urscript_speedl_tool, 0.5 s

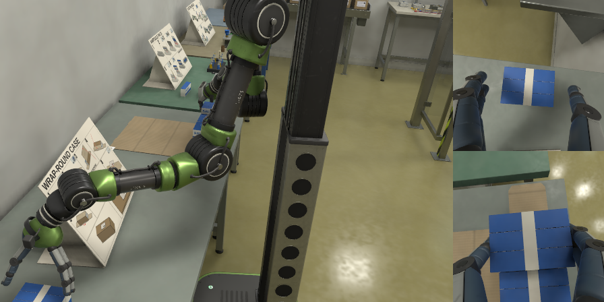R -7 804 1828, 7 88 46, 99 0 -15, 105, tips 0 -59 146, 12 63 147, -12 63 147. L -384 775 723, -5 88 -47, -99 1 12, 126, tips 0 75 146, 12 -74 147, -12 -74 147. Base. Camera 908, 3 49 87, 100 -6 0

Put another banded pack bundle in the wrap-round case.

speedl(in_tool([-0.023, 0.000, 0.028, 0.00, 0.00, 0.00]), a=5) # right
rq_move(73) # right
set_thumb([0.000, 0.000, 0.000]) # right
set_index([0.000, 0.000, 0.000]) # right
set_middle([0.000, 0.000, 0.000]) # right
speedl(in_tool([-0.044, 0.001, 0.081, -0.01, 0.00, -0.01]), a=5) # left
rq_move(0) # left
set_thumb([0.000, 0.000, 0.000]) # left
set_index([0.000, 0.000, 0.000]) # left
set_middle([0.000, 0.000, 0.000]) # left
set_base([0.000, 0.000, 0.000])
